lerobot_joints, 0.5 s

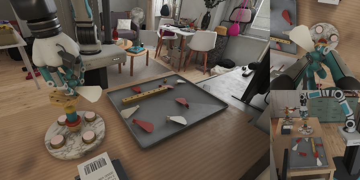R joints 25 24 82 8 77 111, 588 -212 206, 1 15 -99, -75 -66 -11, 25, tips 0 29 99, 12 -3 147, 5 -15 115, -4 -17 114, -12 -4 147. Torso joints 580. Base. Camera 959 -258 431, -68 47 -56, 55 83 3
{"j1.pos": 25.5, "j2.pos": 24.2, "j3.pos": 82.2, "j4.pos": 8.2, "j5.pos": 76.8, "j6.pos": 110.7, "grip.pos": 16, "thumb_x.pos": 0.0, "thumb_y.pos": 28.9, "thumb_z.pos": 98.5, "index_x.pos": 11.7, "index_y.pos": -3.2, "index_z.pos": 147.2, "middle_x.pos": 5.3, "middle_y.pos": -14.7, "middle_z.pos": 115.3, "ring_x.pos": -4.3, "ring_y.pos": -16.7, "ring_z.pos": 113.8, "little_x.pos": -11.9, "little_y.pos": -3.9, "little_z.pos": 147.4, "t1.pos": 579.7, "forward.pos": 0.0, "left.pos": 0.0, "turn_left.pos": 0.0}

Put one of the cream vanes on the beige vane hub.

{"j1.pos": 26.1, "j2.pos": 19.7, "j3.pos": 89.0, "j4.pos": 10.1, "j5.pos": 68.7, "j6.pos": 103.8, "grip.pos": 20, "thumb_x.pos": 0.0, "thumb_y.pos": 28.3, "thumb_z.pos": 100.0, "index_x.pos": 3.3, "index_y.pos": -2.6, "index_z.pos": 143.1, "middle_x.pos": -12.0, "middle_y.pos": -16.9, "middle_z.pos": 96.2, "ring_x.pos": 12.7, "ring_y.pos": -17.7, "ring_z.pos": 95.1, "little_x.pos": -3.9, "little_y.pos": -3.4, "little_z.pos": 143.4, "t1.pos": 579.7, "forward.pos": 0.0, "left.pos": 0.0, "turn_left.pos": 0.0}
